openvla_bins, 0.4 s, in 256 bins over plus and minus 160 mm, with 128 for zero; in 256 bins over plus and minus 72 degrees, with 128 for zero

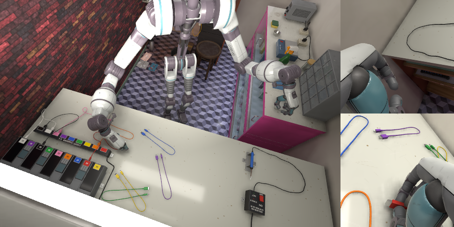R -317 213 1129, 2 43 90, 67 67 -33, 0, tips 24 46 132, 28 69 135, 9 56 79. L 714 -22 1094, -4 50 87, -54 -74 40, 2, tips 24 -42 133, 27 -75 135, 9 -54 93. Base. Camera 1102, 5 -50 -86

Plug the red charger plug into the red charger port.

131 133 125 125 156 176 0 128 128 128 128 128 128 128 128 128 128 128 128 128 128 128 5 128 128 128 128 128 128 128 128 128 128 128 128
